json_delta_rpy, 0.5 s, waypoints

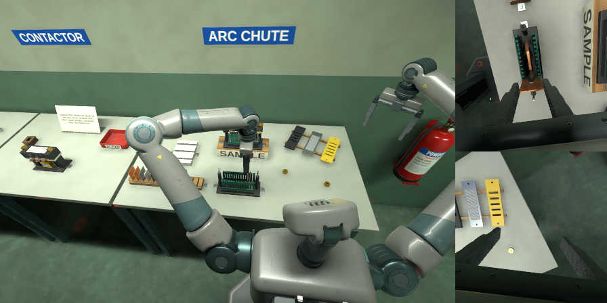R 602 -360 277, 0 0 -100, -58 -81 0, 128. L 440 194 184, 0 0 -100, 100 -1 0, 50. Base. Camera -168 157 923, 67 13 -73, 13 -99 -6

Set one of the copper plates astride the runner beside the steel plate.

{"right": {"position": {"x": -0.2, "y": -0.3, "z": 0.0}}, "left": {"position": {"x": -0.8, "y": 1.4, "z": -7.3}, "rotation": {"roll": 0.1, "pitch": 0.0, "yaw": 0.1}, "grip": 0.31}, "base": {"forward": 0.1, "left": 0.6, "turn_left": 0.0}}
